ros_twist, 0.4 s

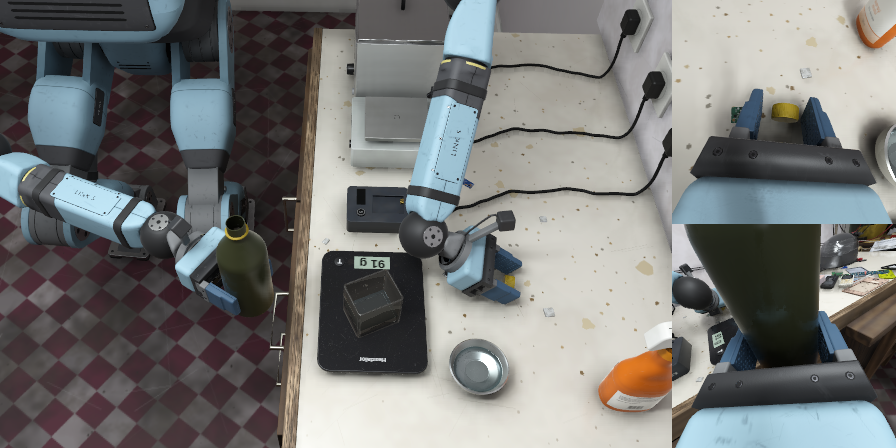R 588 348 811, 54 84 6, 84 -54 0, 70. L 526 763 741, 16 85 -50, 98 -18 0, 49. Camera 1095 494 1670, -59 -1 -81, -3 100 0

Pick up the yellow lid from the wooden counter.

right_twist: {linear: {x: 0.000, y: 0.000, z: 0.000}, angular: {x: 0.00, y: 0.00, z: 0.00}}
right_gripper: {position: 0.064}
left_twist: {linear: {x: 0.005, y: 0.000, z: -0.002}, angular: {x: 0.01, y: 0.00, z: 0.01}}
left_gripper: {position: 0.043}
